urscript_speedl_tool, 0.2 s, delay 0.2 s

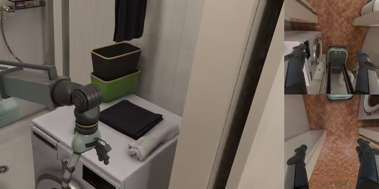R -310 663 425, 0 100 0, 62 0 78, 126, tips 0 -75 146, 12 74 147, -12 74 147. L -98 638 691, 0 100 0, -62 0 -78, 126, tips 0 75 145, 12 -74 147, -12 -74 147. Camera 895, 5 47 88, 99 -10 0

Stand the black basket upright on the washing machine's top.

speedl(in_tool([0.000, 0.000, 0.000, 0.00, 0.00, 0.00]), a=5) # right
rq_move(0) # right
set_thumb([0.000, 0.000, 0.000]) # right
set_index([0.000, 0.000, 0.000]) # right
set_middle([0.000, 0.000, 0.000]) # right
speedl(in_tool([-0.071, -0.068, -0.010, 0.00, 0.00, 0.00]), a=5) # left
rq_move(36) # left
set_thumb([0.000, -0.055, 0.000]) # left
set_index([0.000, 0.055, 0.000]) # left
set_middle([0.000, 0.055, 0.000]) # left
